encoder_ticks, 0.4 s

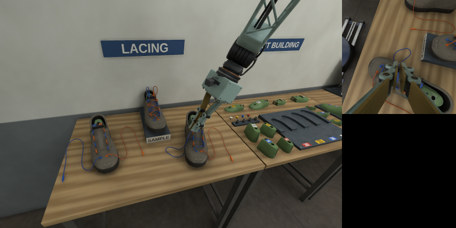R joints 17 41 100 31 51 -135, 785 -91 157, 0 42 -91, 100 8 4, 5. Torso joints 162. Camera 305 176 585, 79 -25 -56, -28 -96 3
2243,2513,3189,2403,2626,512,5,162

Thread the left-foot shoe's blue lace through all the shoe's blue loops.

2256,2525,3187,2403,2613,498,0,162
